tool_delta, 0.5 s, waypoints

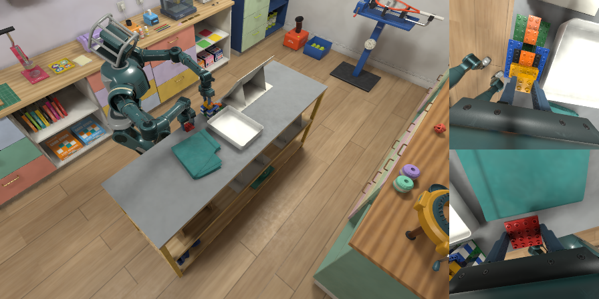R -229 1206 1104, 0 100 2, -77 1 -64, 63. L -113 1183 1315, 0 100 0, 73 0 -69, 30. Base. Camera 2114, 1 80 60, 100 -1 0

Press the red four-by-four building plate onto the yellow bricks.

R500500500500500500492 L511496506501498500491 B500500500
